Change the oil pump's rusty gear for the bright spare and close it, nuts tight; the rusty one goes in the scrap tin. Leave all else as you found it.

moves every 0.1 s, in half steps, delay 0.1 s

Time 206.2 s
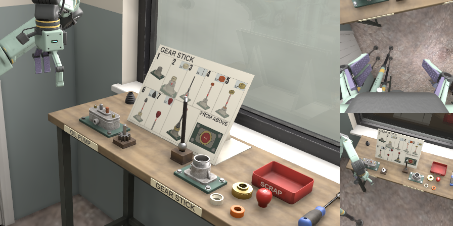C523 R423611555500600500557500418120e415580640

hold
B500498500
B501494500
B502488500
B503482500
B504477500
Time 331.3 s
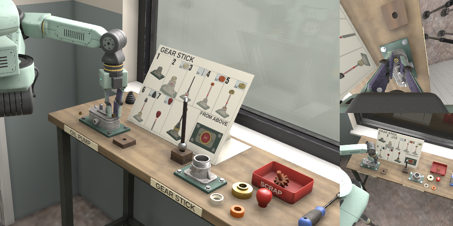C523 R461656606500600500415500448015e373591627

R498500499500516500500
R498500501500568500500e502534512
R498500501500602500500
R500500500500618500500
R500498500500618500500
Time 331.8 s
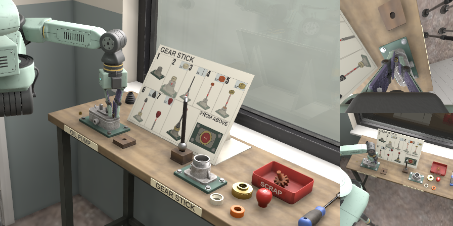C523 R461656606500600500404500472007e373598630

R500498500500620500500e510550514
R501498502500616500500
R501498502500620500500e504522505
R500498500500620500500e500500500
R500498500500618500500
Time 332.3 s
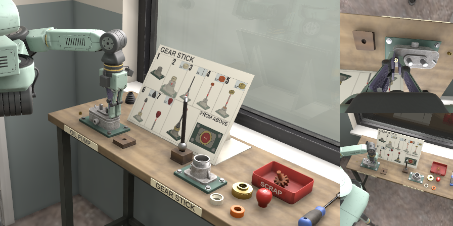C523 R461656606500600500432500574007e375608633

R500498500500620500500e504498499
R500498500500618500500e501492498
R500498500500616500500e504506501
R500498500501610502500e502492499
R500498500501592502500
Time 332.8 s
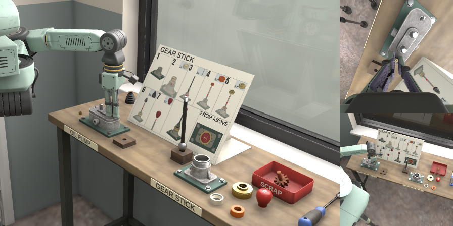C523 R461656606500600500536500593007e376609633

R500498500500556500500
R500498500500520500500
hold
hold
hold
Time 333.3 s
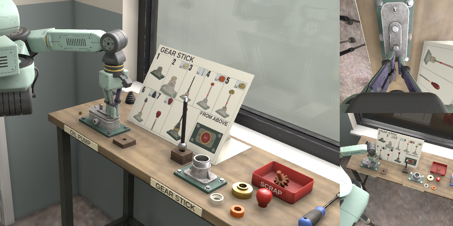C523 R461656606500600501572500569006e376609633

hold
R498498499498482501510
R498498499500460500508
R498500499500428500500
R500500500500398500500
R500500500499384498500
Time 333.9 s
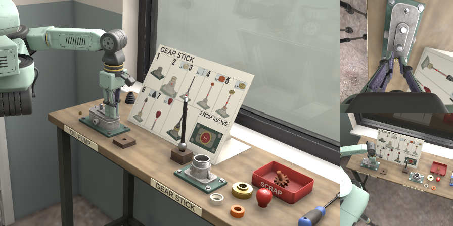C523 R461656606499600500549500587015e375606632

R500500500499382498500
R498500501500382500500
R500500500500380500500
R500500500500384500500e498478492
R500498500500384500500e499490496
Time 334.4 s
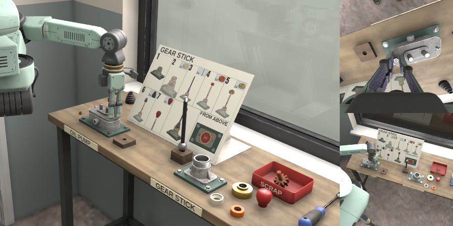C523 R461656606500600500444500583015e373594628

R500500500500380500500e500502500
R500500500500380500500e499498498
R500500500500382500500e501504502
R500500500500382500500e500498500
R500500500502392499500
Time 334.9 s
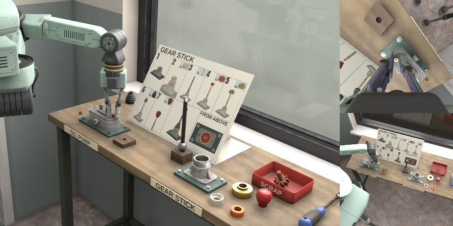C523 R461656606500600500401500486015e373593628

R499500498502410499485
R499498498500462500500
R498500499498518501500
R498500501498568501500e500538515
R498500501500602500500
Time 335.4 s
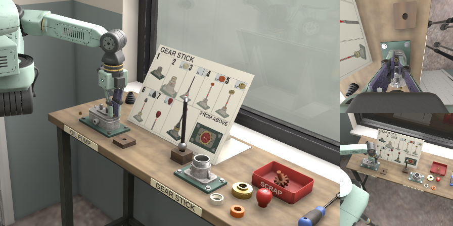C523 R461656606500600500421500438008e373589627

R498500501500616500500
R500500500500622500500
R501500502500618500500
R501500502500618500500
R501500502500618500500e508548512
